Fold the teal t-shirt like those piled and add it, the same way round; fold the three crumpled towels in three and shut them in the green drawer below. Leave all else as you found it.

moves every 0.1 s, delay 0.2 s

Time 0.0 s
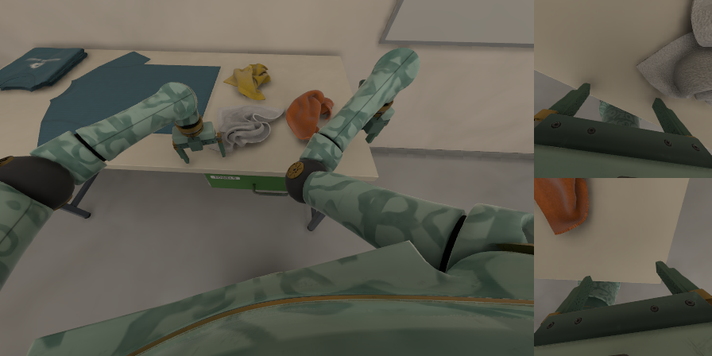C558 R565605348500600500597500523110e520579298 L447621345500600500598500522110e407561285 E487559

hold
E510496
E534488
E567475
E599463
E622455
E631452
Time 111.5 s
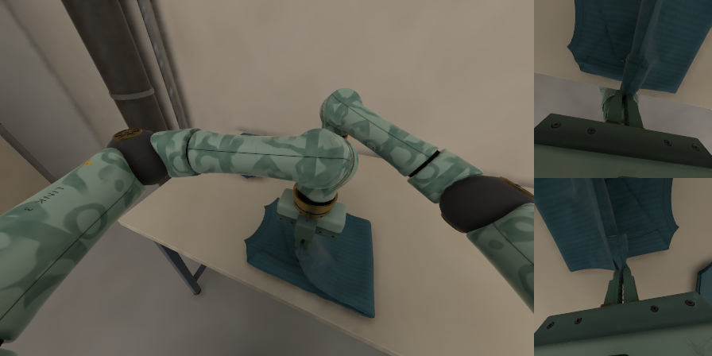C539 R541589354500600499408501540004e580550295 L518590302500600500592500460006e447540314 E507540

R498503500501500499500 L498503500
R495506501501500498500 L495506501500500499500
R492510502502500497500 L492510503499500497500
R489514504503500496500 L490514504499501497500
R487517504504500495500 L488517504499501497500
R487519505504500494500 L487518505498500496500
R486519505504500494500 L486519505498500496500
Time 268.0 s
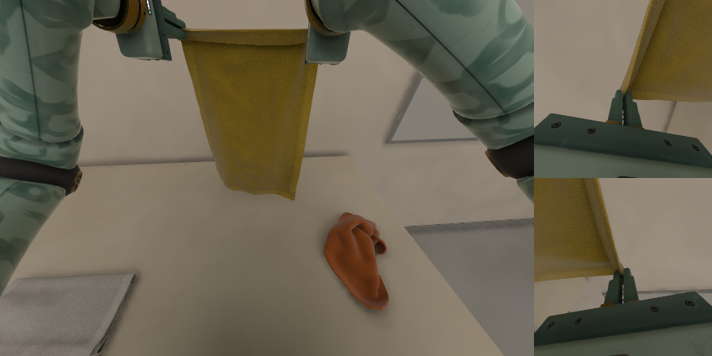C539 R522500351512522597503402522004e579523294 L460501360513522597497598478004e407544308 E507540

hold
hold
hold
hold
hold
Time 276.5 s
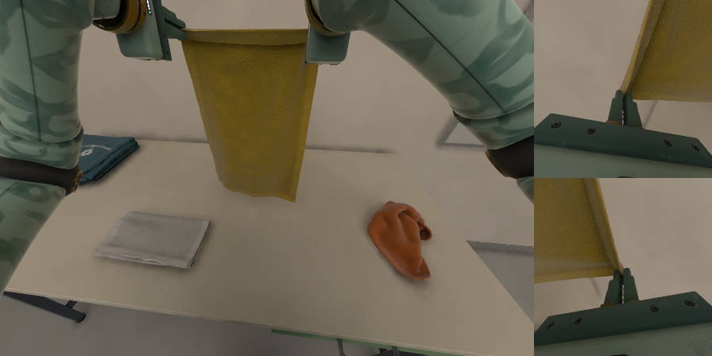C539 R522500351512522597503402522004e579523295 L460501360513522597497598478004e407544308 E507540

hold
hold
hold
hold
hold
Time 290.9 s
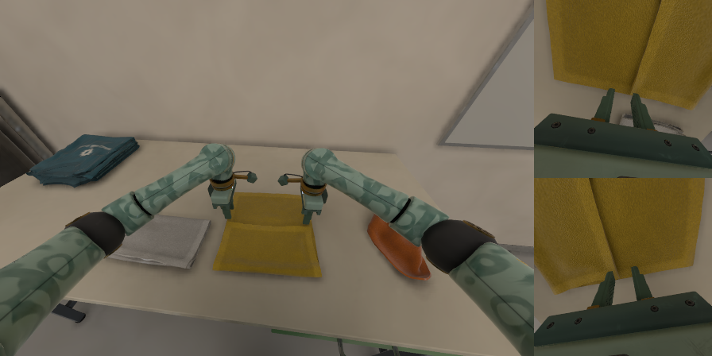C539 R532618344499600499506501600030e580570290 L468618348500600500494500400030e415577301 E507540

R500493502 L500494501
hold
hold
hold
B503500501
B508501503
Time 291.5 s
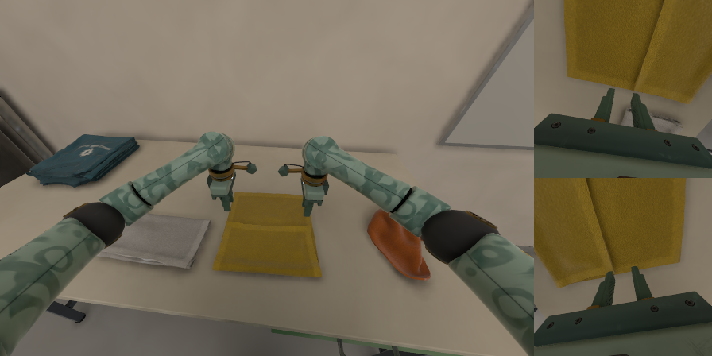C539 R532613346500600499506501600030e579566292 L468613350500600500494500400030e415573303 E507540

B512502504
B515503505
B517503506
B517502507
L500499500 B515502506
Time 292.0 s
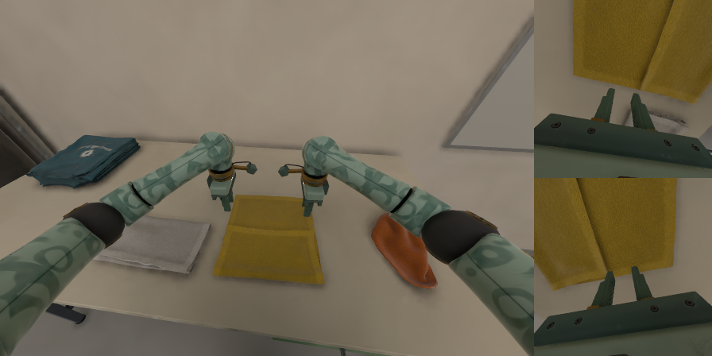C539 R532613346499600499506501600030e579566292 L468613350500600500494500400030e415573303 E507540

B511502504
B505501502
hold
hold
hold
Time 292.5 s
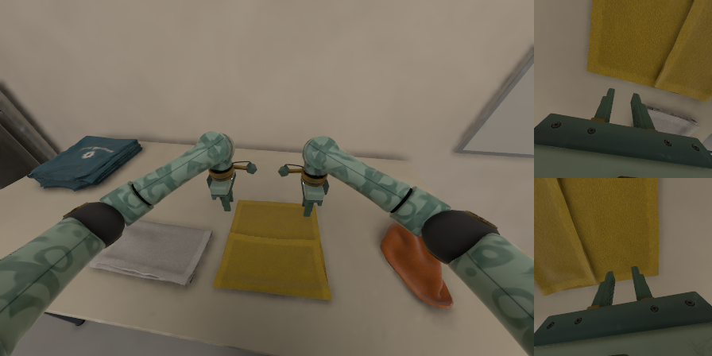C539 R532613346500600499506501600030e579566291 L468613350500600500494500400030e415573303 E507540

hold
R508501506500501500514 L507501507500501500514
R516503511 L514503515
R519507516501502500500 L517507520500502500500
R517511518501502499500 L516512522
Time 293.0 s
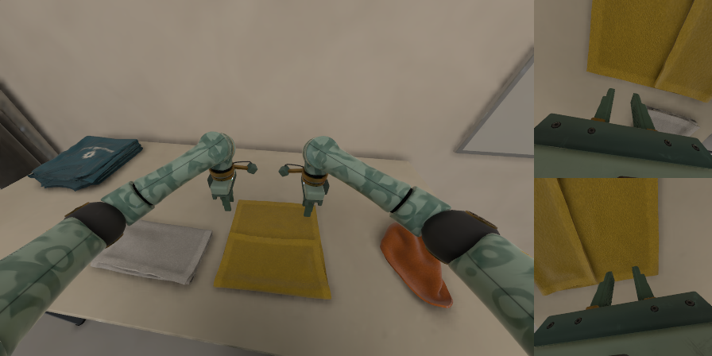C539 R532613346500600499506501600033e579566292 L468613351500600500493500400030e417573304 E507540

R510515517 L511516521501501499500
R504519515501501500500 L505519518
R501521512 L501521512
R500520508 L500520508
R500512504 L500512504
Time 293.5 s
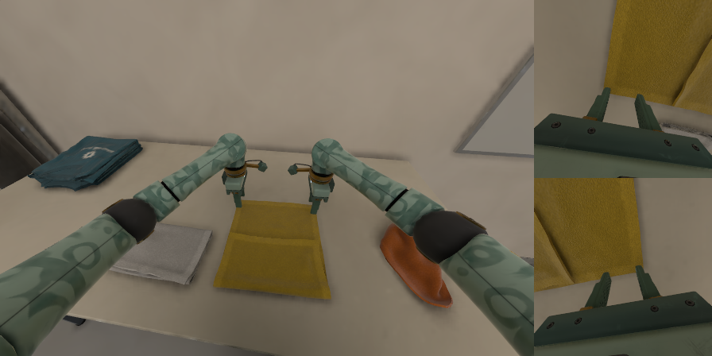C539 R540620356500600500509500600044e575568292 L476621362501600499491499400044e431574306 E507540

hold
hold
hold
hold
hold
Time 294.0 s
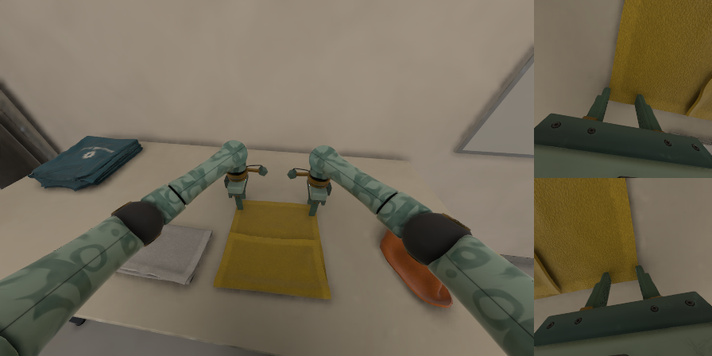C539 R540626358500600500510500600044e572569293 L476626364501600500491500400044e433575306 E507540

hold
R500499500
hold
L500500500
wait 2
R499500499 L500500499
R499502499 L500501499
R500503500 L500503499
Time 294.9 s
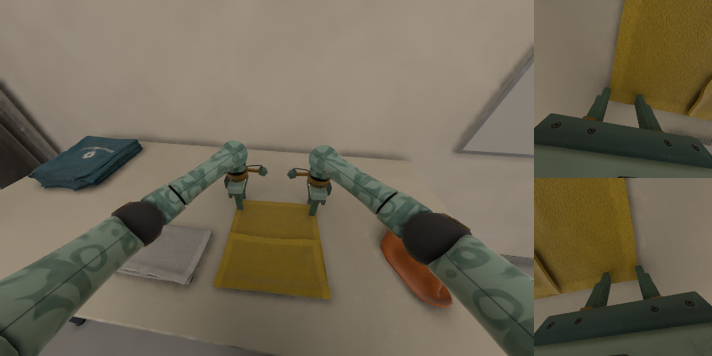C539 R541626358500600500510500600044e572569293 L476627365501600500491500400044e433576306 E507540

R500503500 L500503500
R500503499 L500503500
R500503499 L500503499
R500503500 L500503499
R500503500 L500503500
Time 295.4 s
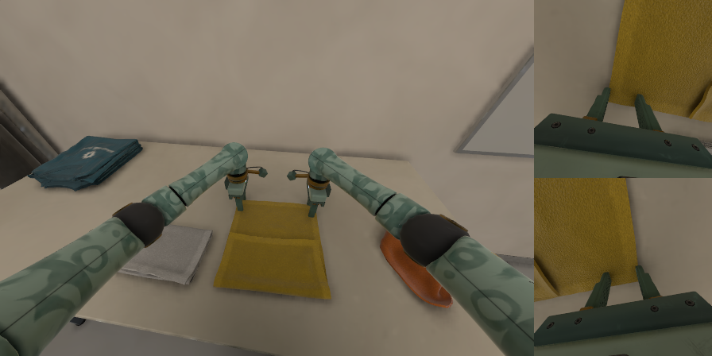C539 R540627358500600500510500600044e571570292 L476628365501600500491500400044e434576306 E507540

R500503499 L500504500
hold
hold
R500503500
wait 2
R500503499500500500492 L500503499500500500492
R500503498 L499503498
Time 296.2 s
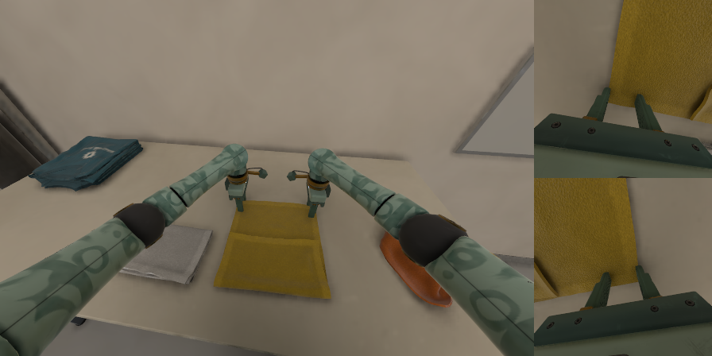C539 R540628359500600500509500600044e571570293 L476629365501600500491500400044e434576306 E507540

R500503496500500500492 L499503496500500500492
R500503495 L499503496500500501492
R500503496499500500492 L499503496
L499504498500500500492
R500503499500500500492
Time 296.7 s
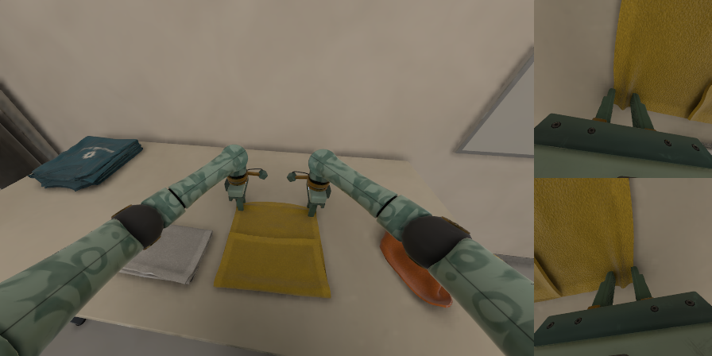C539 R540628357500600500509500600021e572570292 L476629364500600500491500400028e433577305 E507540

L500503499499500500492
R501504500500500500494
L500504500500500500495
R501504500500500499497
L499503500500500500497
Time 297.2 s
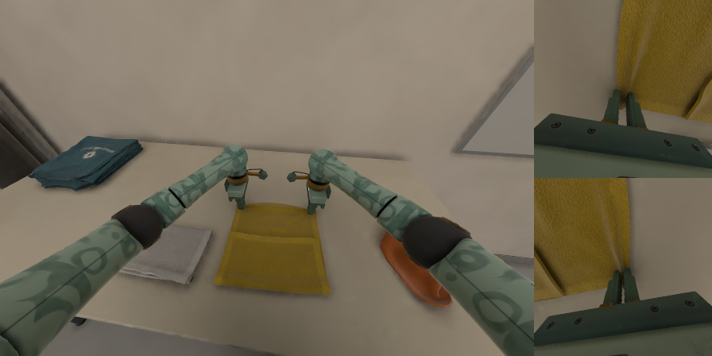C539 R540628357500600500509500600006e572571292 L476629363500600500490500400006e433577306 E507540

hold
hold
R501501499499500500497 L499501499
R500498498 L499497498500499500497
R500493496 L499493497
R500488494 L499488495
